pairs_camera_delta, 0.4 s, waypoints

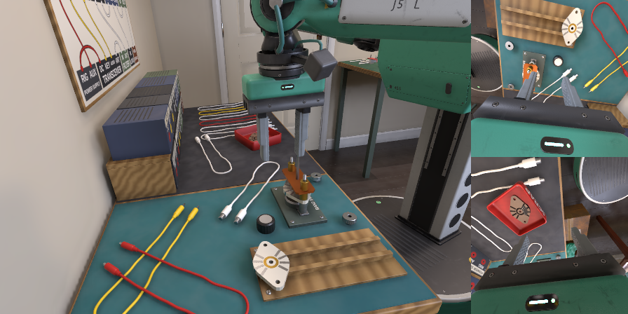R 138 -185 825, 12 97 20, 99 -14 10, 80. L 76 -11 439, 8 89 45, -99 13 -10, 47. Base. Camera 359, -7 -89 -46

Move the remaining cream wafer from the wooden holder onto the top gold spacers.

R: position x=+0 y=+0 z=+0 rotation rx=+0.1 ry=-0.1 rz=+0.0 | L: position x=-27 y=+68 z=-62 rotation rx=-0.4 ry=+0.0 rz=-0.1 grip=+13 | base forward=+0 left=+0 turn_left=+0.0
